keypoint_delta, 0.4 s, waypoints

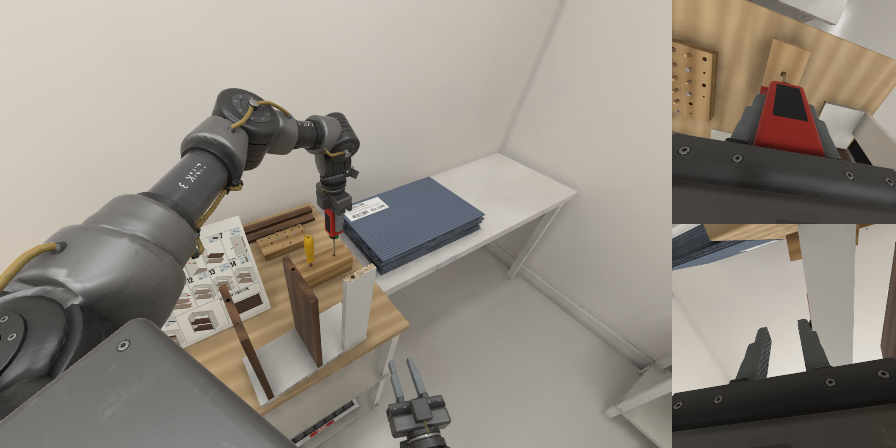R 147 656 256, -16 1 99, -99 0 -16, 32. L -6 557 626, 1 100 0, 57 0 -83, 42. Base. Head 32 42. Camera 772, 0 67 74, 100 0 0

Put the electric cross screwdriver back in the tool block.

R500501500500498500500498500 L501504499493501510503499494 B501500500
